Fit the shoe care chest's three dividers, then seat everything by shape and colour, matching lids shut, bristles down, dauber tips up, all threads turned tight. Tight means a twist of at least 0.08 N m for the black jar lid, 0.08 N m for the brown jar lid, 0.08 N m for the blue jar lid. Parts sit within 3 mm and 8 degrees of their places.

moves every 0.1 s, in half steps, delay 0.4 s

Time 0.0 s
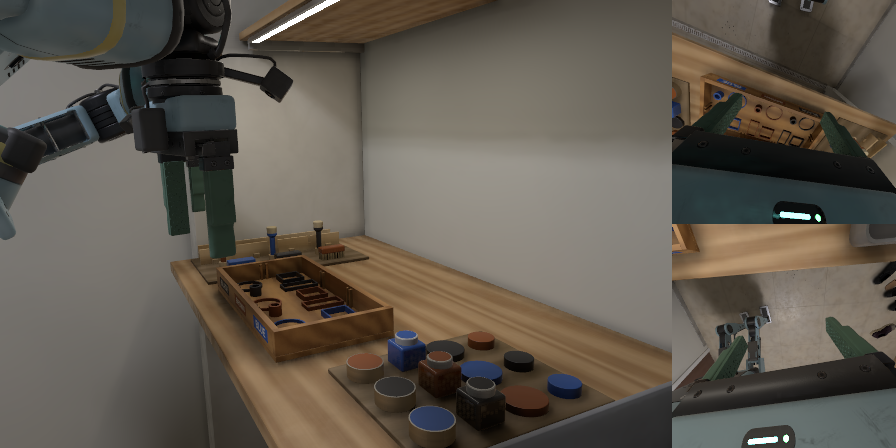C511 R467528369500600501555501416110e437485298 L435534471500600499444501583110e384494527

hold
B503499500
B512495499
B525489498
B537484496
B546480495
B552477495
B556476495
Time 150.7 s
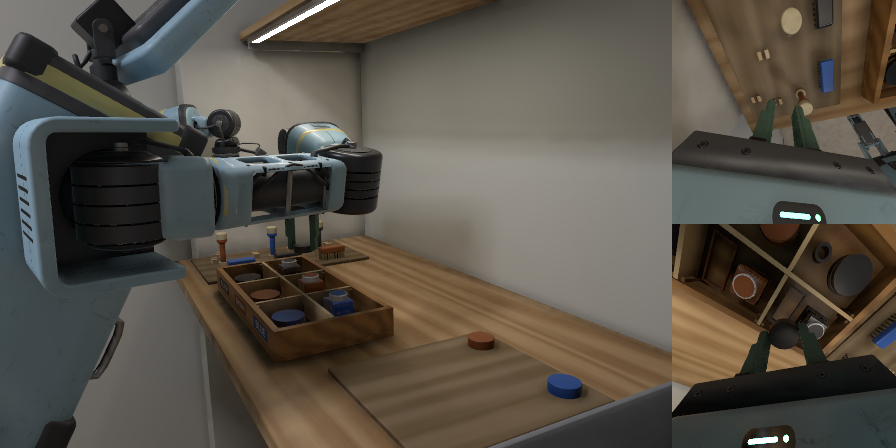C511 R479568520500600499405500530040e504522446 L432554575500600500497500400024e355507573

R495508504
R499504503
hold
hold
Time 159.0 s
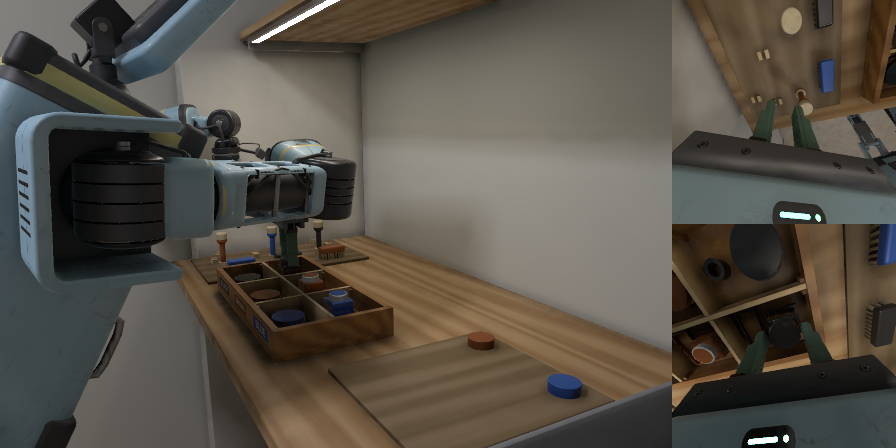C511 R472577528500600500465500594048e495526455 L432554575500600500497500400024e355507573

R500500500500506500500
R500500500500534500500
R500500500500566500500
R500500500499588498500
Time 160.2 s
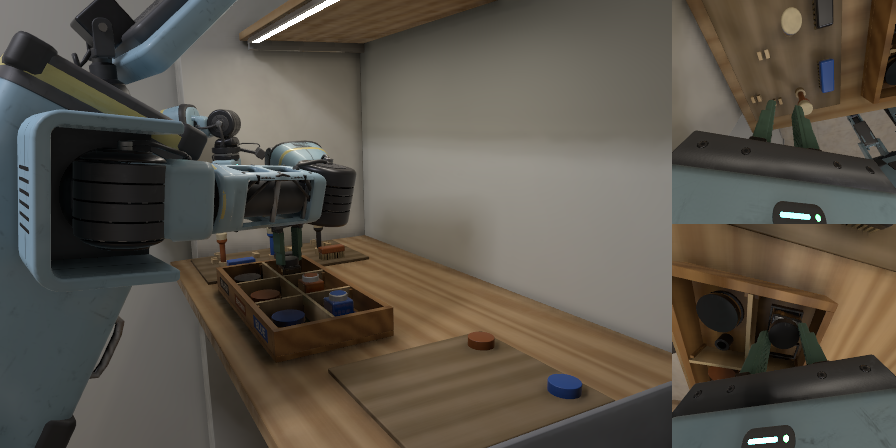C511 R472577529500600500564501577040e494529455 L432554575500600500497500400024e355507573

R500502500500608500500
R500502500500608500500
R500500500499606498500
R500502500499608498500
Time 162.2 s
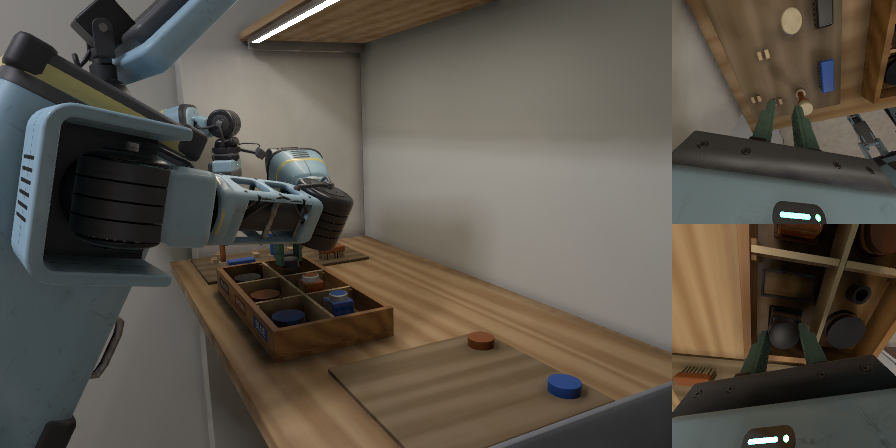C511 R472578529500600500430499429041e491537456 L432554575500600500497500400024e355507573

hold
R500484500
R503466497500496500500e507476502
R510446487500484500500e522454491
R524438473500468500500e539438478
R543454455500444500500e557440454
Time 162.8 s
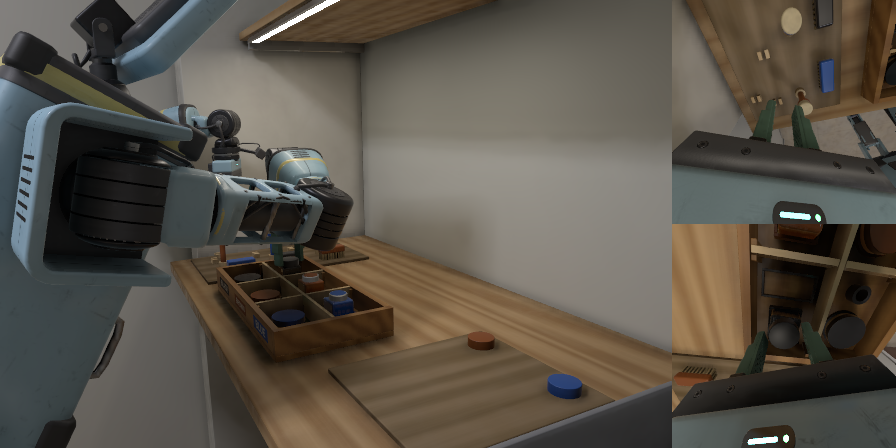C511 R472578529500600499430499429048e491537456 L432554575500600500497500400024e355507573

R559478436500424500500e569452434
R570496425500412500500e568482422
R572506420498406501500e560504418
R572510420498404501500e555506416
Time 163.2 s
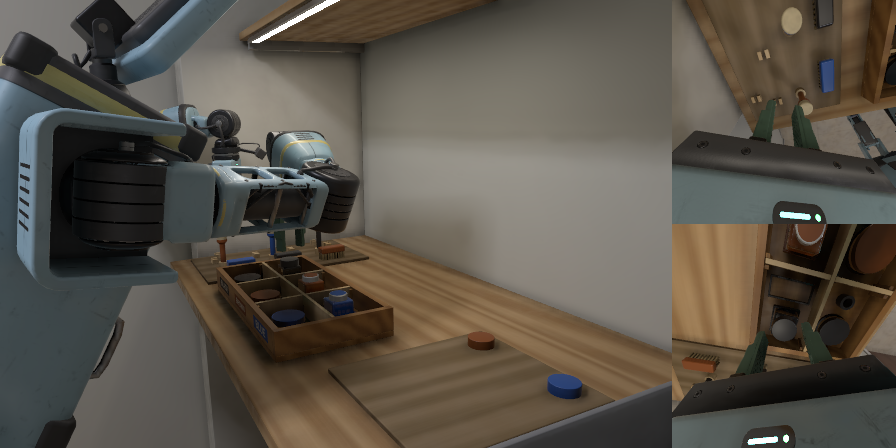C511 R474567526500600500439500421048e496528454 L432554575500600500497500400024e355507573

R573512422498404501500
R573510422498404501500
R572510420498402501500
R570512421500404500500
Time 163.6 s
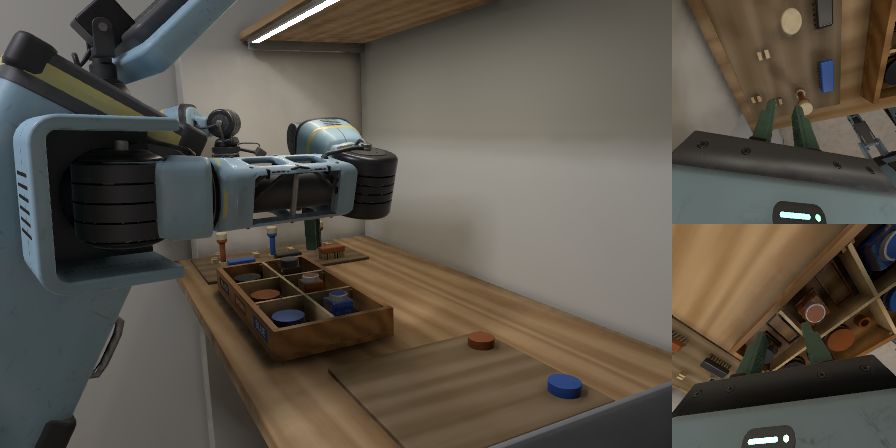C511 R489565510501600500499500400048e511523437 L432554575500600500497500400024e355507573

R571512423500408500500e522502414
R570510425498408501500e517496416
R568510426498408501500e512498420
R568510426498408501500e507502420
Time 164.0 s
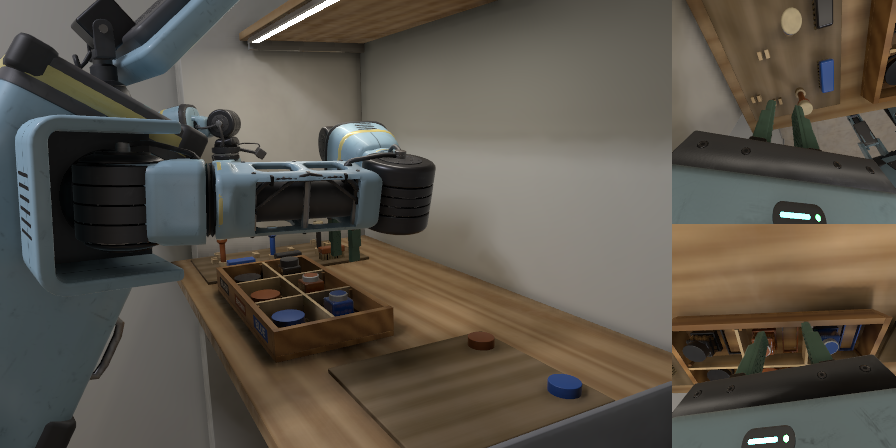C511 R504568493500600500566500425048e520525418 L432554575500600500497500400024e355508573

R566510427500410500500e503500426
R566510427500412500500e499498427
R564510428500412500500
R565508430500412500500
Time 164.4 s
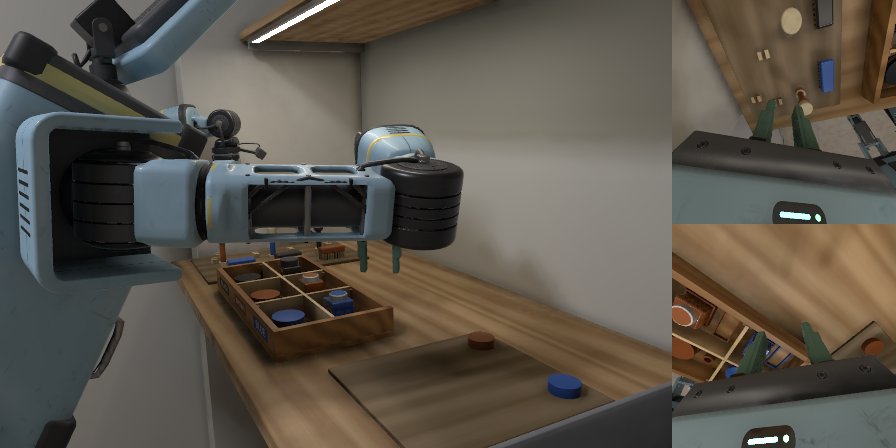C511 R520570476500600501599500484048e524525400 L432554575500600500497500400024e355507573

R564510432500414500500
R564512432499416498500
R559522436499420498500
R553528443500428500500e492498464
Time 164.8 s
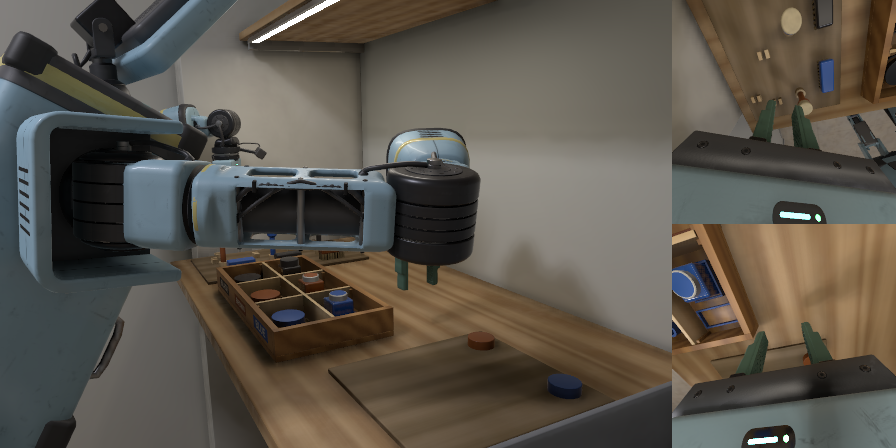C511 R534572460499600501587500549048e524525384 L432554575500600500497500400024e355507573

R536526460500450500500
R518520480500474500500
R507514491500488500500
R505508496499494498500
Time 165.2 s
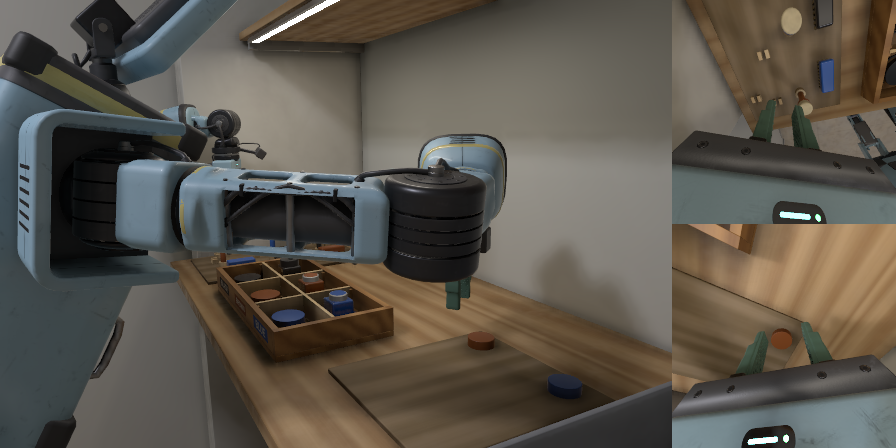C511 R548575445499600500541500591048e522526373 L432554575500600500497500400024e355507573

hold
hold
hold
hold
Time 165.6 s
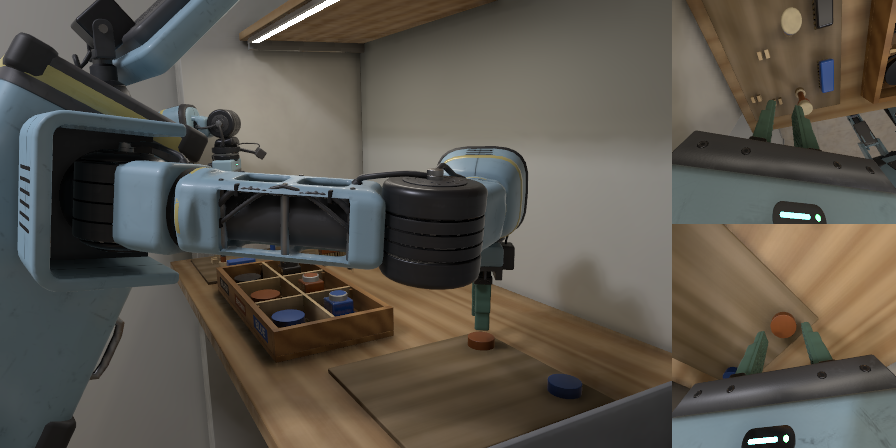C511 R554580439499600500517500599048e521526369 L432554575500600500497500400024e355508573

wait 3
R500512500500500500506
R498526501
R498532501
R500532500
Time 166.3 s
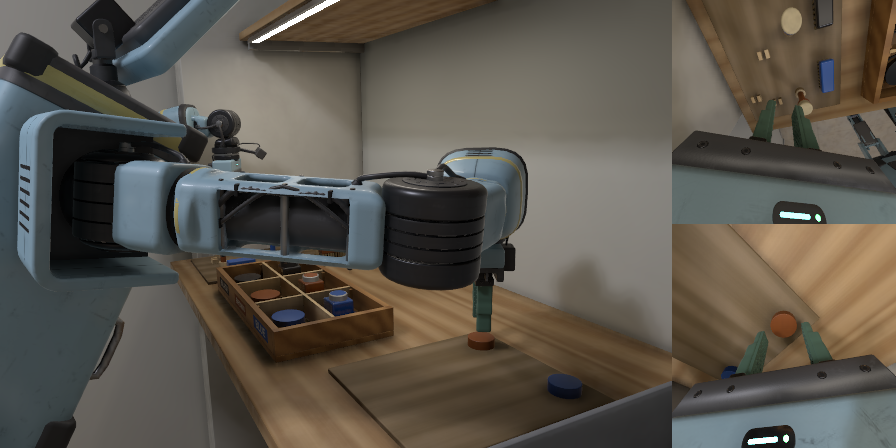C511 R554580439500600500516500599048e521527369 L432554575500600500497500400024e355508573

R500522500
R499512498
R500504500
hold
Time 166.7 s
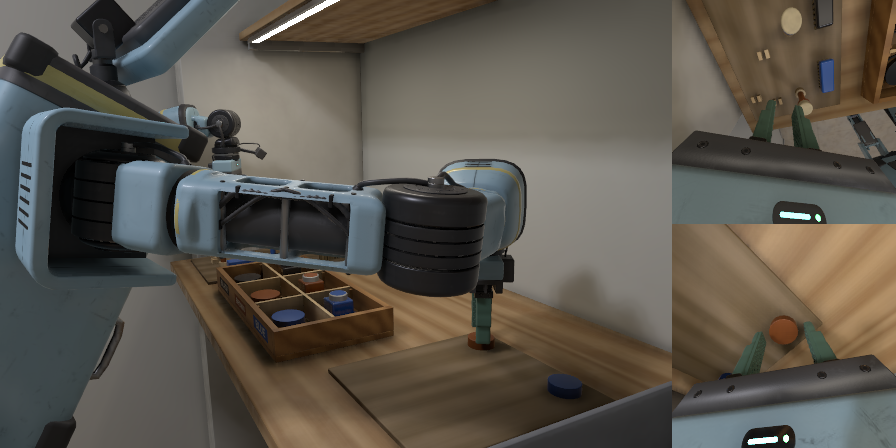C511 R554586439500600500516500599054e521528369 L432554575500600500497500400024e355508573

hold
R500500500500500500481
hold
hold
hold
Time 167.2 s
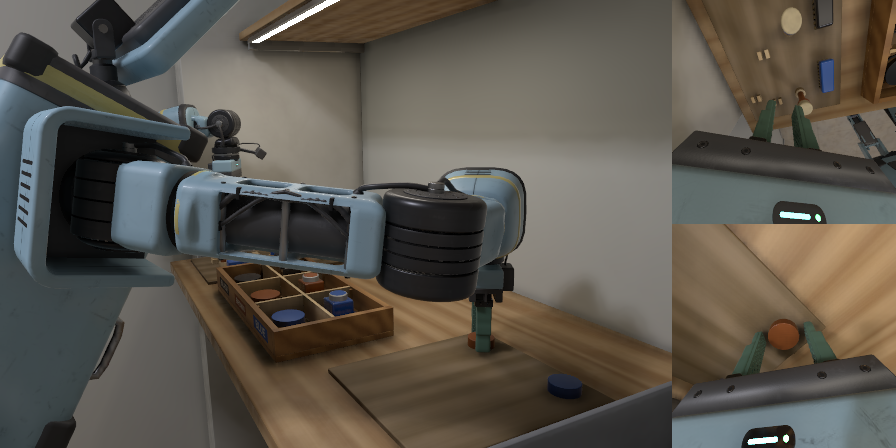C511 R554588439500600500516500599054e521530369 L432554575500600500497500400024e355508573

hold
hold
hold
hold
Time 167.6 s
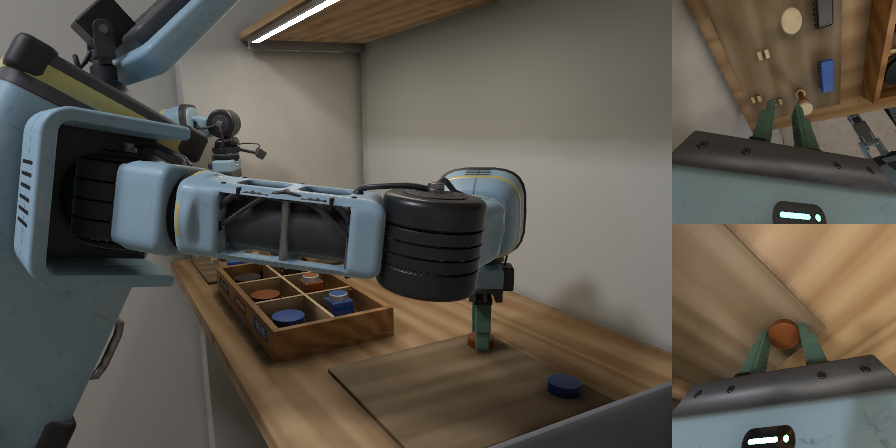C511 R554588439500600500516500599040e521530369 L432554575500600500497500400024e355508573

R497486503500498500500
R492470507500496500500
R482456515500488500500
R469452525500478500500
R458460536500470500500
R452476542498466501500
R449486546498464501500e507490529
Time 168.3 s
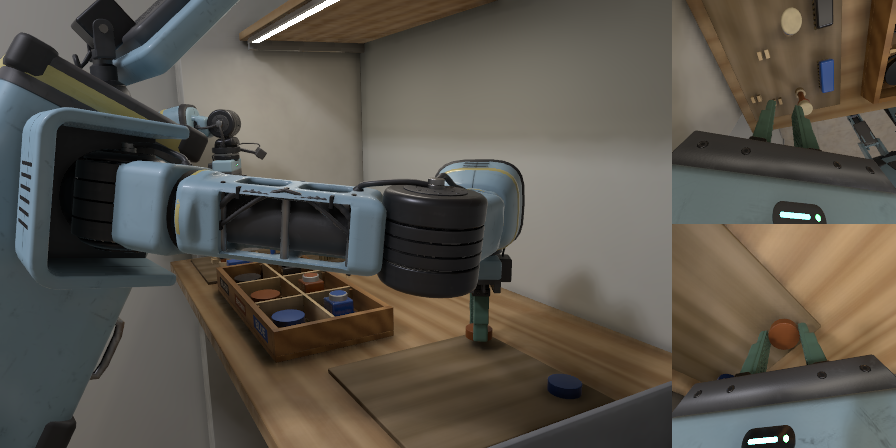C511 R552584440500600500514500599040e521529369 L432554575500600500497500400024e355508573

R447490546500464500500
R447492546501464502500
R449492546501464502500
R449490546500464500500
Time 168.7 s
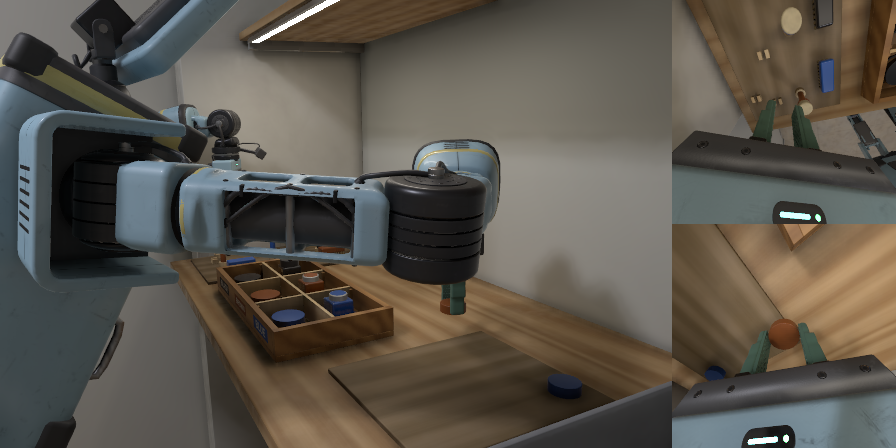C511 R543576449500600499490501600040e523527374 L432554575500600500497500400024e355508573

R447490546500464500500
R447492546500464500500
R447492546501464502500
R447490546503464501500
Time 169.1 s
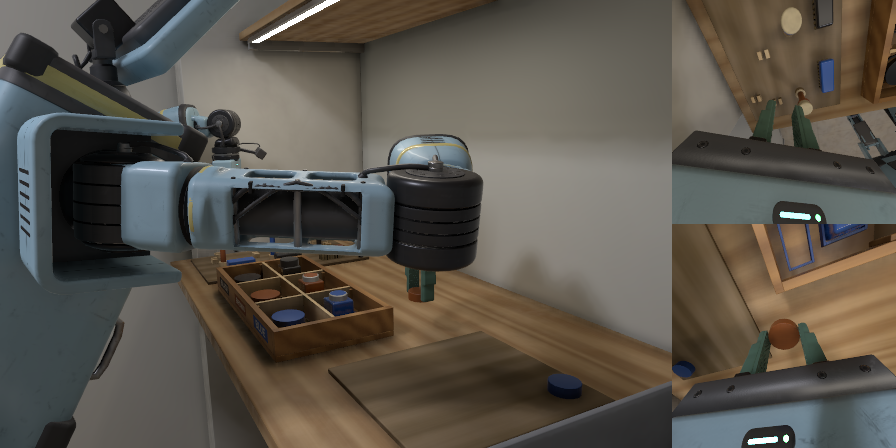C511 R531575459500600500463500593040e524526381 L432554575500600500497500400024e355508573

R447490546502464499500e498490550
R447492546500464500500
R449492546500464500500
R448492544500464500500
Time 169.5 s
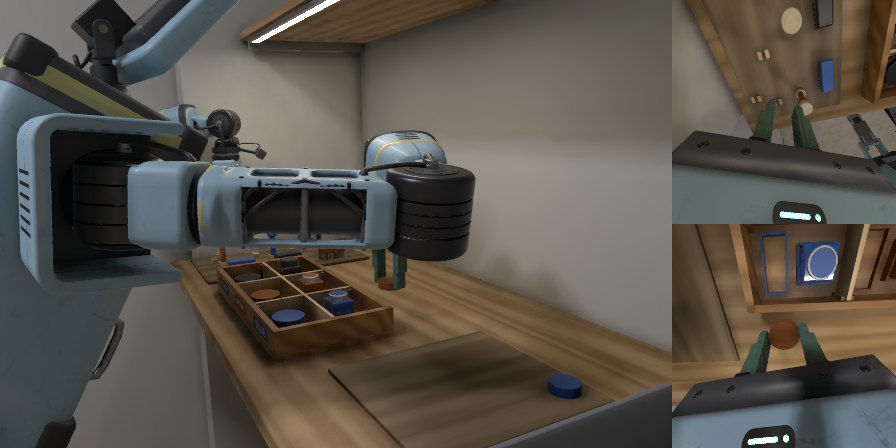C511 R520572469499600500439500579040e525526391 L432554575500600500497500400024e355508573

R447490546500464500500
R447490546500464500500
R447490546501464502500
R447492545501464502500e484492553
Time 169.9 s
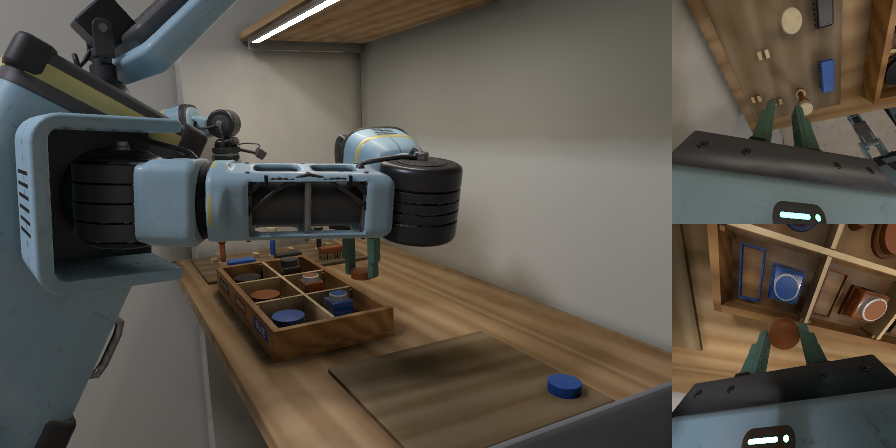C511 R508571479500600500420500560040e524524402 L432554575500600500497500400024e355507573

R448496544500464500500e481490557
R452506542500466500500e480498553
R459518538500470500500
R472522526502480499500
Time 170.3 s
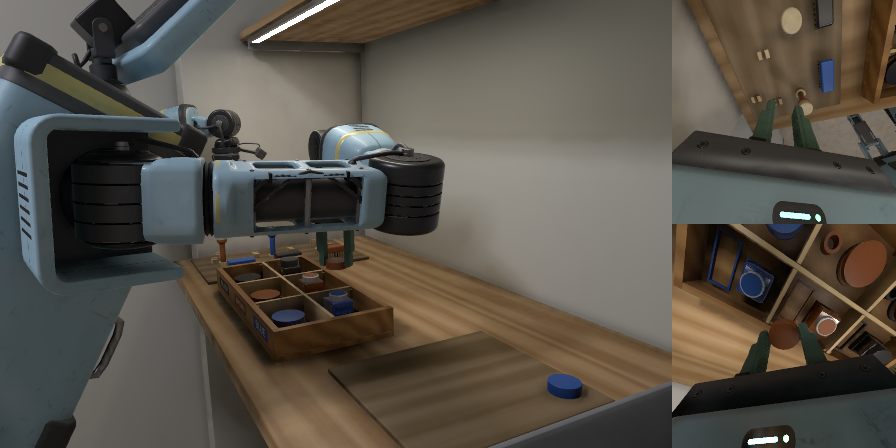C511 R496568489499600500406499535040e521524415 L432554575500600500497500400024e355507573

R484520513502490499500
R494514507500496500500
R497508503500496500500
R498504501
